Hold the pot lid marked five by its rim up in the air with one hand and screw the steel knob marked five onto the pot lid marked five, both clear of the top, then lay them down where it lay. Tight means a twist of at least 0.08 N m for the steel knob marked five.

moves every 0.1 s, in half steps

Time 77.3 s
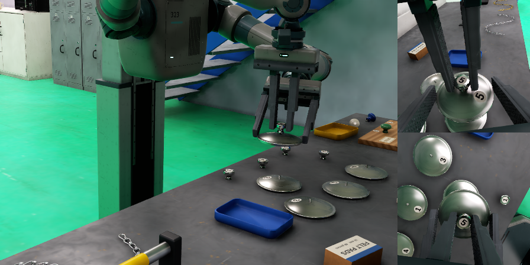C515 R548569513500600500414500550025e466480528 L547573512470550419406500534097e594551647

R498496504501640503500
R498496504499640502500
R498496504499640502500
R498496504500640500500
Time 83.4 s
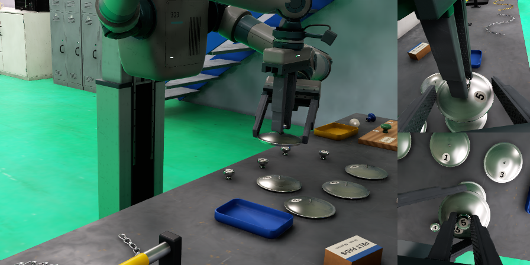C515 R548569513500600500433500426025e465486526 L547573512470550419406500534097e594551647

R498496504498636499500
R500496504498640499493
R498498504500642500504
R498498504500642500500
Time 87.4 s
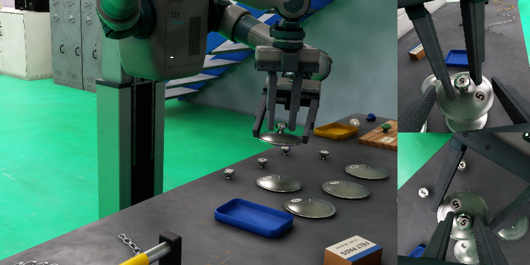C515 R548569513500600500600500510035e466480529 L547573512470550419406500534097e594551647

R498498504500358500500
R498498504500358500500
R500498504500358500500e501532489
R499498502500360500500
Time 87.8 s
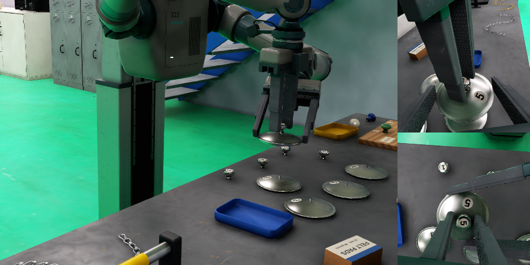C515 R548569514500600501563499578035e465484527 L547573512470550419406500534097e594551647

R499498502500360500500
R499496502500360500500
R500496504498358499500
R500496504498358499500e507508499
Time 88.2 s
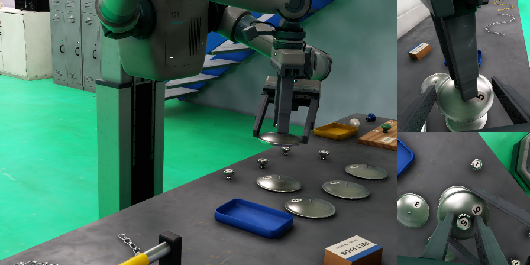C515 R548569513500600501490499599035e464487526 L547573512470550419406500534097e594551647

R500498504500358500500
R499498502500358500500e511504501
R499498502500358500500
R499498502498358499500e506500501
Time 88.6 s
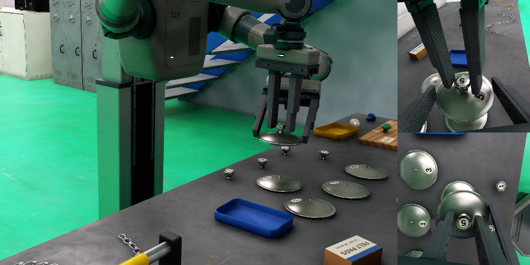C515 R548569513500600501429499570035e464487525 L547573512470550419406500534097e594551647

R498498504498358499500
R500498504500358500500e508500502
R500496504500358500500
R501498503500360500500e508502502
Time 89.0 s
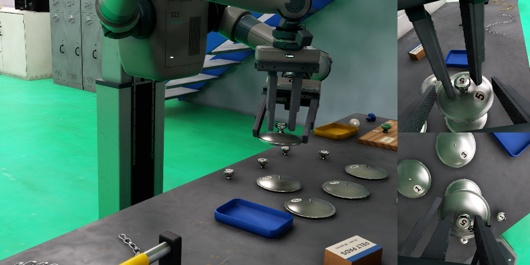C515 R548569514500600500401500488035e464487526 L547573512470550419406500534097e594551647

R499498502500360500500
R499498502500360500500e506502501
R498496504500366500500
R500496504500402500500
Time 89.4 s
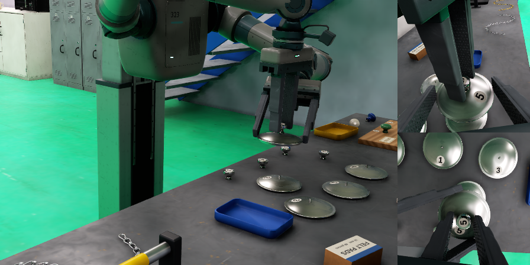C515 R548569513500600500430500429035e464487525 L547573511470550419406500534097e594551647

R500498504500444500500
hold
hold
hold
hold
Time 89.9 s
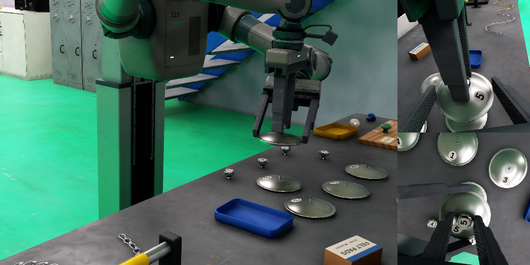C515 R548569514500600500449500414035e464488525 L547573512470550419406500534097e594551647

R499496502500544500485
R499496502500588500500
R499496502498624499500
R498496504498636499500
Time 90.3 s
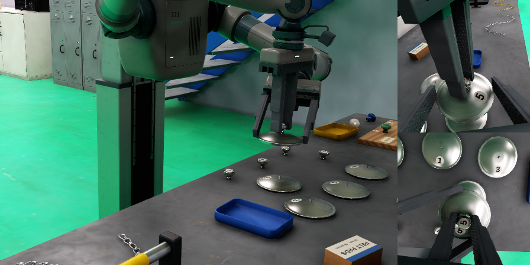C515 R548569513500600500422500437025e465486526 L547573511470550419406500534097e594551647

R498496504498640499493
R498496504500642500504
R499496502499642502500
R499498502501642503500
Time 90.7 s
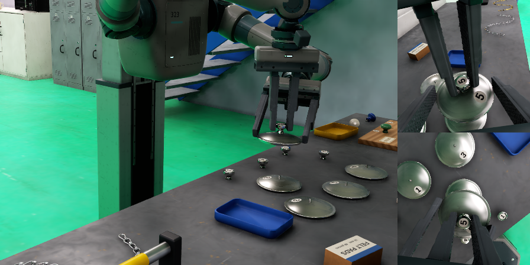C515 R548569514501600500401501510025e465482528 L547573512470550419406500534097e594551647

R499498502499642502500
R498496504499642502500
R498496504499642502500
R498496504499642502500
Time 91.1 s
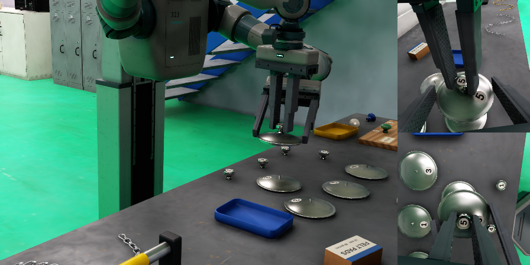C515 R548569513500600500437500578025e467477530 L547573511470550419406500534097e594551647

R498498504502642501500
R498496504502642501500
R498496504502640501500e518486513
R498496504499640502500e516494508
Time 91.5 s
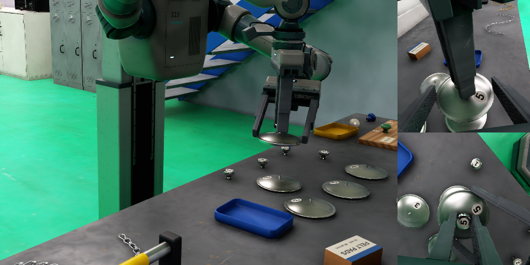C515 R548569513500600500511500599025e469472533 L547573512470550419406500534097e594551647

R500496504500640500500e510502502
R498498504500642500500e509504500
R498498504500642500500e507506499
R498498504500642500500e507506499
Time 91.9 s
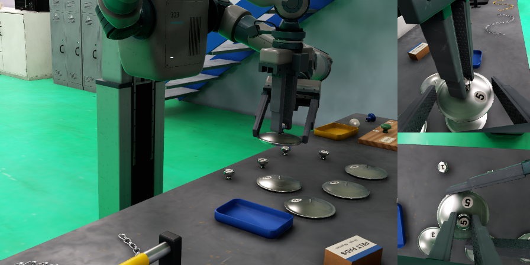C515 R548569513500600500578500562025e470471533 L547573512470550419406500534097e594551647

R498498504500642500500e508508497
R498498504500642500500e507506499
R498496504500642500500e509504500
R498498504500642500500e509506500
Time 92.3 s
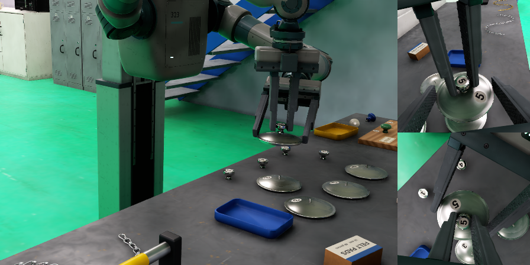C515 R548569513501600500599499488025e469471533 L547573512470550419406500534097e594551647

R498496504502642501500e510508498
R498498504502640501500e510508498
R498496504502640501500e510508498
R498498504499634502500e510508498
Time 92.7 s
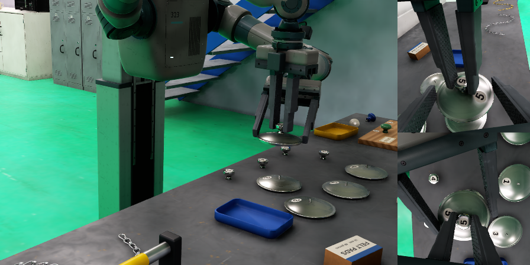C515 R548569513501600500569500428025e470471533 L547573512470550419406500534097e594551647

R498498504499598502500
R500498504500556500500
hold
hold
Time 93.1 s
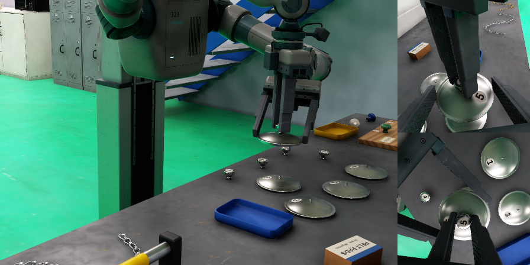C515 R548569513500600500524499403025e470471533 L547573512470550419406500534097e594551647

hold
hold
R498496504502456501510
R498496504502410501500
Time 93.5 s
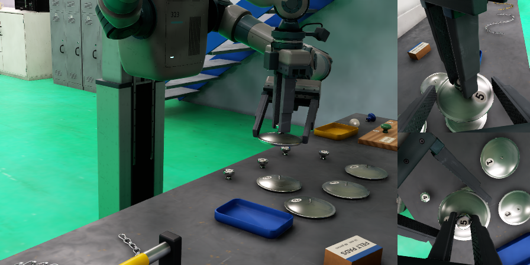C515 R548569514500600500527500404030e470471533 L547573512470550419406500534097e594551647

R499498502500374500500
R501498503500360500500
R501498503500356500500
R500498504500356500500
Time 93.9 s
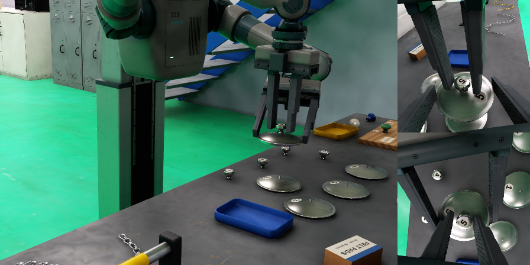C515 R548569513500600500578500438035e468476530 L547573511470550419406500534097e594551647

R498496504500356500500e495540482
R498498504500356500500
R498498504500356500500
R499498502500356500500
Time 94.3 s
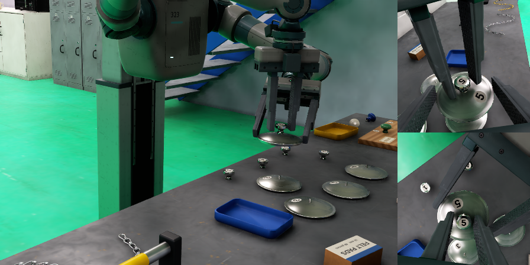C515 R548569514500600500597500523035e466481528 L547573512470550419406500534097e594551647

R499496502500356500500
R500496504500356500500e502530490
R500498504500354500500
R499498502500354500500
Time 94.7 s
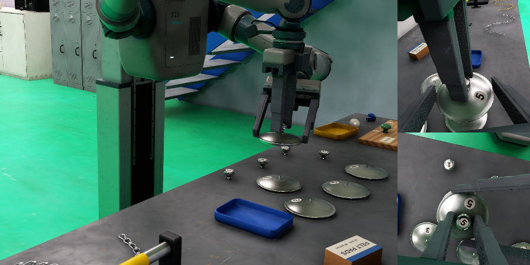C515 R548569514500600501559500580035e465485526 L547573512470550419406500534097e594551647

R499498502500356500500
R499498502498356499500
R500498504498356499500e504504500
R500498504500356500500
